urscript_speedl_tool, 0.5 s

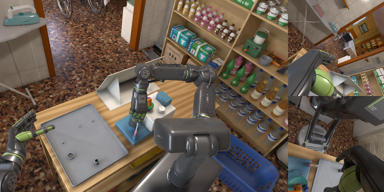R 82 792 660, -23 95 21, 26 27 -93, 48, tips 15 4 124, 15 89 126, 6 44 74, -10 41 66, -21 39 59. L -260 628 448, 60 0 80, 78 -25 -58, 96, tips 15 12 123, 21 -106 124, 4 -106 125, -13 -107 122, -28 -104 102. Base. Camera 1060, 11 71 70, 99 -15 0

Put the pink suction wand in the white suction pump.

speedl(in_tool([-0.006, -0.008, -0.026, -0.01, -0.01, 0.00]), a=5) # right
rq_move(129) # right
set_thumb([0.000, 0.000, 0.000]) # right
set_index([0.000, 0.000, 0.000]) # right
set_middle([0.000, 0.000, 0.000]) # right
set_ring([0.000, 0.000, 0.000]) # right
set_little([0.000, 0.000, 0.000]) # right
speedl(in_tool([0.000, -0.001, 0.000, 0.00, 0.00, 0.00]), a=5) # left
rq_move(0) # left
set_thumb([0.000, 0.000, 0.000]) # left
set_index([0.000, 0.000, 0.000]) # left
set_middle([0.000, 0.000, 0.000]) # left
set_ring([0.000, 0.000, 0.000]) # left
set_little([0.000, 0.000, 0.000]) # left
set_base([0.000, 0.000, 0.000])
